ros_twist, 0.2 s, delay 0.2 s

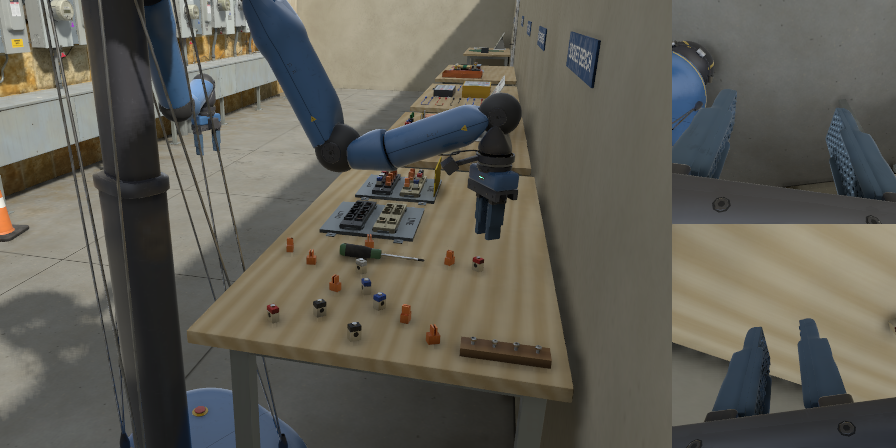R 268 -653 165, 0 1 -100, 45 89 1, 24. L 446 547 98, 0 0 -100, 99 15 0, 68. Base. Camera -698 -1177 564, 68 65 -34, 69 -72 0

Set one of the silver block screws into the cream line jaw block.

right_twist: {linear: {x: -0.118, y: -0.202, z: -0.007}, angular: {x: 0.01, y: 0.00, z: -0.43}}
right_gripper: {position: 0.024}
left_twist: {linear: {x: 0.000, y: 0.000, z: 0.000}, angular: {x: 0.00, y: 0.00, z: 0.00}}
left_gripper: {position: 0.068}
cmd_vel: {linear: {x: 0.000, y: 0.000}, angular: {z: 0.00}}
